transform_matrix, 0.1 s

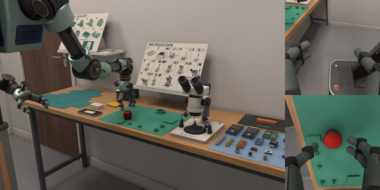R 571 -201 77, 0 0 -100, 99 -13 0, 59, tips 0 -39 146, 12 37 146, -12 37 147. L 218 91 135, 0 -88 -47, -100 0 0, 91, tips 0 55 146, 12 -54 146, -12 -54 146. Base. Camera -616 -974 532, 84 47 -27, 48 -87 -3
right matrix: 0.126 0.992 0.005 0.571 0.992 -0.126 -0.003 -0.201 -0.002 0.005 -1.000 0.077; gripper: 0.059; thumb: 0.000 -0.039 0.146; index: 0.012 0.037 0.146; middle: -0.012 0.037 0.147
left matrix: 0.000 -1.000 0.003 0.218 -0.467 -0.003 -0.884 0.091 0.884 -0.002 -0.467 0.135; gripper: 0.091; thumb: 0.000 0.055 0.146; index: 0.012 -0.054 0.146; middle: -0.012 -0.054 0.146
base: 0.000 0.000 0.000

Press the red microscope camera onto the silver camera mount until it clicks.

right matrix: 0.126 0.992 0.005 0.571 0.992 -0.126 -0.003 -0.201 -0.002 0.005 -1.000 0.071
left matrix: 0.000 -1.000 0.003 0.217 -0.468 -0.003 -0.884 0.091 0.884 -0.002 -0.468 0.135; gripper: 0.092; thumb: 0.000 0.055 0.145
